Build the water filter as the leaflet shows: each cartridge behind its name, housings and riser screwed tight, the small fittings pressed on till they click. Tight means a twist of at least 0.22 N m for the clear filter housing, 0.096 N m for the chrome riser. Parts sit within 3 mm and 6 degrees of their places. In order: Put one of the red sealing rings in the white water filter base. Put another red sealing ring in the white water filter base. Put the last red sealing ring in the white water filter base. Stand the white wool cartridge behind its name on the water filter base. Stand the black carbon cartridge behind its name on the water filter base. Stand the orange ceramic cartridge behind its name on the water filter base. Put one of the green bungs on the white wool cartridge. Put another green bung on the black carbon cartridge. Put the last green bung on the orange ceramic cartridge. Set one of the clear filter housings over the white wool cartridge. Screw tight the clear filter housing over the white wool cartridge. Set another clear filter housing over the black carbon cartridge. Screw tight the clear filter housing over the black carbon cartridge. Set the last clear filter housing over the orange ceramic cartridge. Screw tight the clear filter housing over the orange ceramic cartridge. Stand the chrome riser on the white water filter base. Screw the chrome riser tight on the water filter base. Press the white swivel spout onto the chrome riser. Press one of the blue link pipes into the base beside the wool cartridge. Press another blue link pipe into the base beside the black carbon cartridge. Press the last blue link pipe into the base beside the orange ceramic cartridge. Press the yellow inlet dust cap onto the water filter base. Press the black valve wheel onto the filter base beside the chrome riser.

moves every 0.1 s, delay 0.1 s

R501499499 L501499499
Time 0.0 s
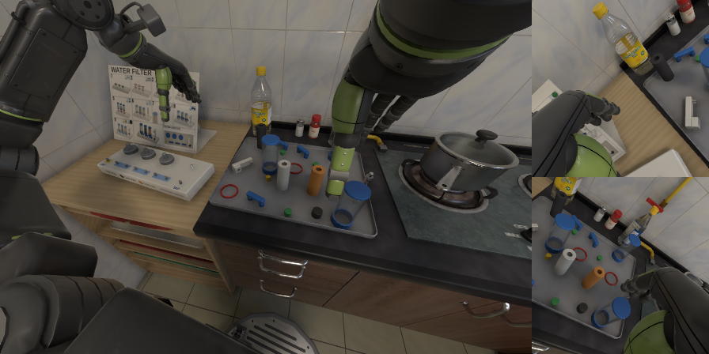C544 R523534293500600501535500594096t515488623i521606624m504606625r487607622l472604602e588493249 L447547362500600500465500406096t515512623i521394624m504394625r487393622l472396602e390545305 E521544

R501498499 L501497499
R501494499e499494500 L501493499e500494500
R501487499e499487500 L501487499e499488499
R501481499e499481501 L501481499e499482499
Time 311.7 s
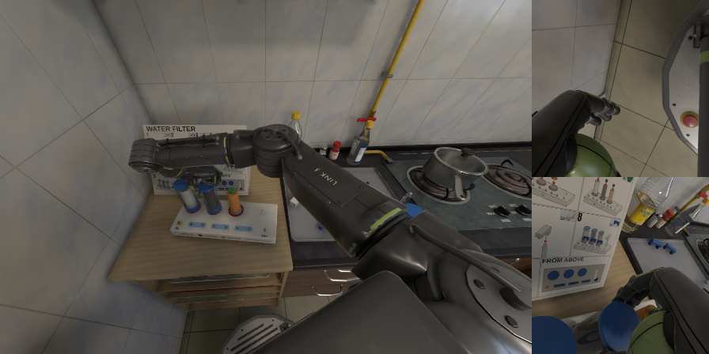C545 R451613351500600500574500567049t514514624i524577626m507578625r490542556l478541551e506556324 L439740205553561441570429489096t515512623i521394624m504394625r487393622l472396602e407622221 E475545

R501499500500500500500
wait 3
R501497500500494500500t504522496i499489498m499489497
R501496501500487500500t502509499i499496499m500496499
R501496501500477500500t499499500i500501500m500501500
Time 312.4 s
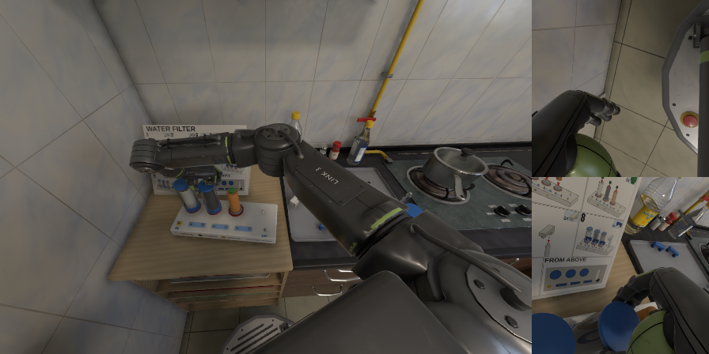C545 R451612351500600500568500573050t514513624i524577626m506578625r490542556l478541551e508556325 L439740205553561441570429489096t515512623i521394624m504394625r487393622l472396602e407622221 E475545

R501497501500466500500t499498500i500503500m501503500
R501498500500456499500t500496500i500505500m501505500e535490516
R502500499499451499500t500497500i500506500m500506500r500498503l501498502
R502500498499448499500m500503500r500498506l500498505e542490514
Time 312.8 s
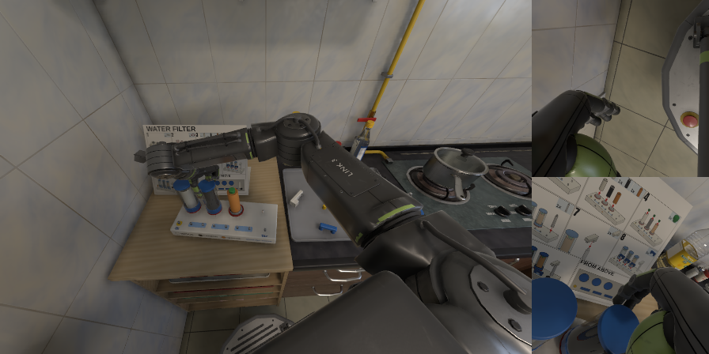C545 R450612352500600501515499599060t514508624i524582626m507583625r490542557l479541552e522552332 L439740205553561441570429489096t515512623i521394624m504394625r487393622l472396602e407622221 E475545

R502501498499448500500t501500500r500500505l500499504
R501500497499448500500t501501500r500500503l500500503
R501500497498448500500t500502500r500500502e542501507
R502501498499452500500r500500502l500500502
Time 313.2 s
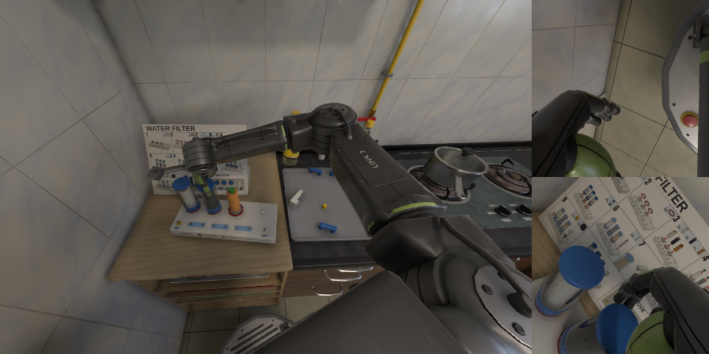C545 R450612351501600500442500582061t515509624i524584626m507584625r490541562l478539556e539551335 L439740204553561441570429489096t515512623i521394624m504394625r487393622l472396602e407622221 E475545

R502500499499455500500t500501500r500500502e525495501
R502501499499458500500r500500502l500500502
R501497499499462501500r500500502
R500497499499464501500l501500501
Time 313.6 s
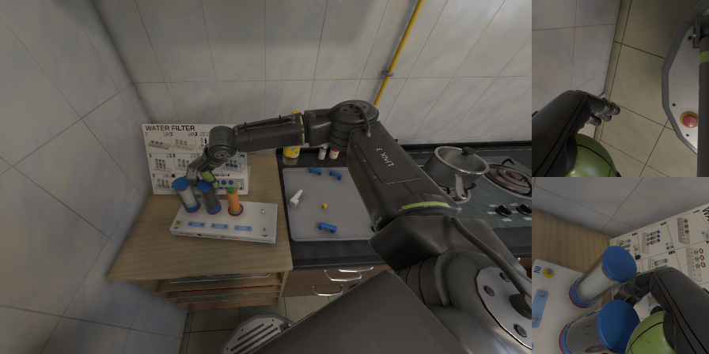C545 R450611350501600501408501539060t515510624i524584626m507584625r490541565l478539558e546549336 L439739204553561441570429489096t515512623i521394624m504394625r487393622l472396602e406621221 E475545

R501500499499464501500l501500501
R501500499499464500500e493526499
R500499498499463500500e485534497
R500500497500457500500
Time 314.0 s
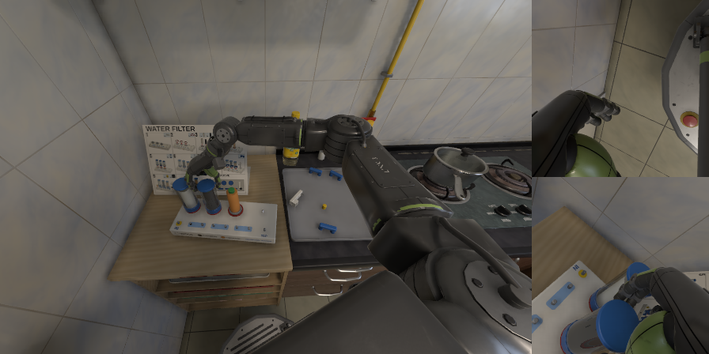C545 R451612351500600500401500487059t515510624i524584626m507583625r490541566l479539559e546558336 L439740204553561441570429489096t515512623i521394624m504394625r487393622l472396602e406622221 E475545

R501501497500452499500
R500497498500457500500
R501498498500467500500
R502499499500481500500
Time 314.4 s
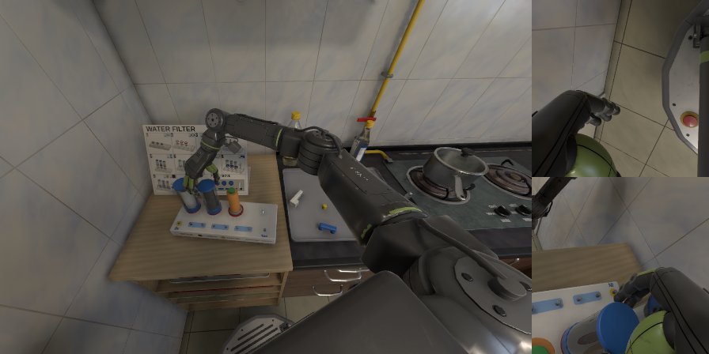C545 R451612350500600500431500428060t515510624i524584626m507584625r490541566l479539559e529565333 L439740204553561441570429489096t515512623i521394624m504394625r487393622l472396602e407622221 E475545

hold
hold
hold
R502499500501503500500t500505500i500496500m500495500
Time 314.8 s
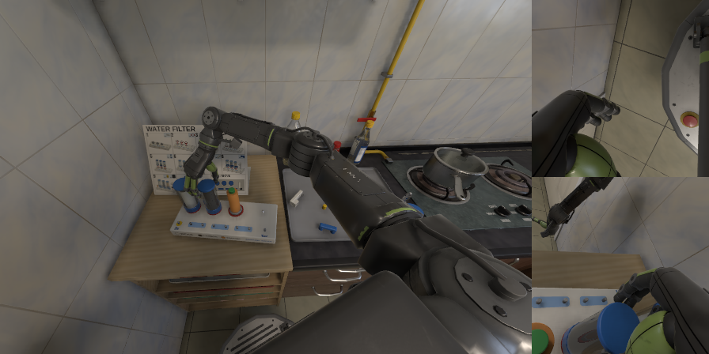C545 R451612350500600500435500424060t515510624i524584626m507584625r490541566l479539559e526565332 L439740204553561441570429489096t515512623i521394624m504394625r487393622l472396602e407622221 E475545

R502499500501507500500
R502499499500513500500t500505500i500495500m500495500
R501499499500521500500t500499500i500495500m500498500
R501500500500531500500i500495500m499500500
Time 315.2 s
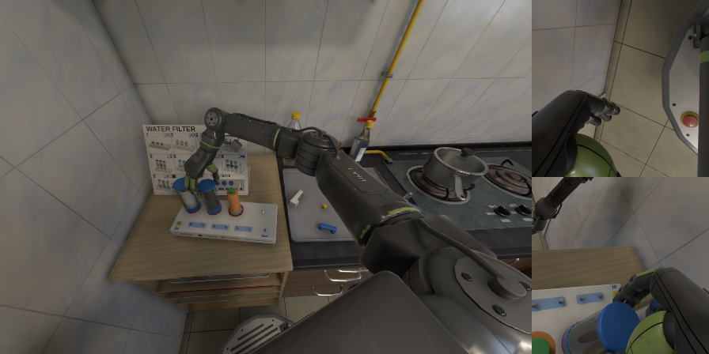C545 R451612350500600501422501438052t514512624i524579626m507580626r490541566l479539559e533565333 L439740204553561441570429489096t515512623i521394624m504394625r487393622l472396602e407622221 E475545

R501500500500538501500t501501500i500499500m499499500
R501499500500541501500t501512499i499496499m500494499r500500499l500500499e533493504
R501499500501541501500t502521497i499491498m500489497r500500497l500500497
R501499500501540501500t502526495i498486498m500486496
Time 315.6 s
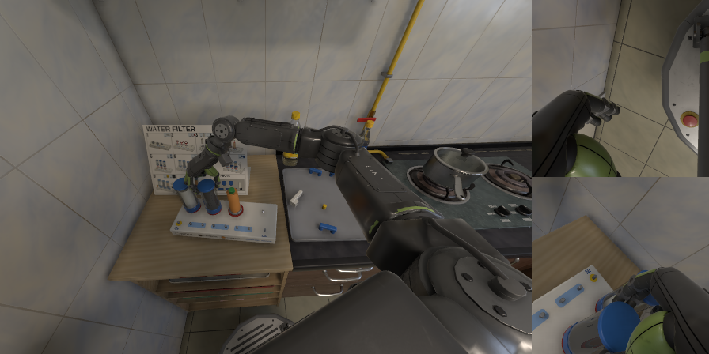C545 R451612350500600501400501491050t515514624i524578625m506579625r490541564l479539558e546563335 L439740204553561441570429489096t515512623i521394624m504394625r487393622l472396602e407622221 E475545

R500499500500540501500r500500497l501500497
R500498500500540501500t502526495i498485498m500485497r500500497e500493501
R500499500500541500500l501501498 Le500500500
R500499500500543500500r500500497l500500498
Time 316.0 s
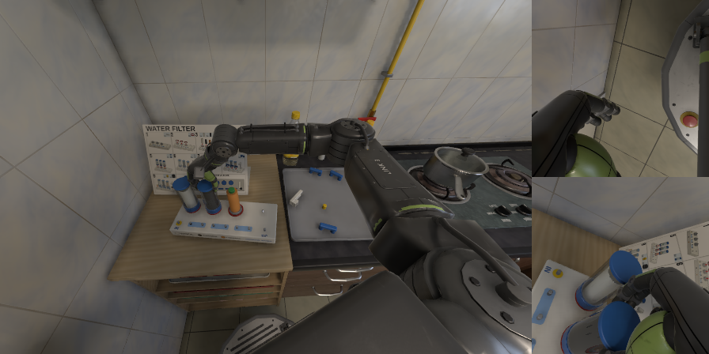C545 R450611350500600500412500548048t515514624i524577626m506578626r490541561l479540555e547559336 L439740204553561441570429489096t515512623i521394624m504394625r487393622l472396602e406621221 E475545

R501499500501546500500
R501498500501549501500m499486496r500501497l500500498
R501498500501551501500
R501498501501551500500
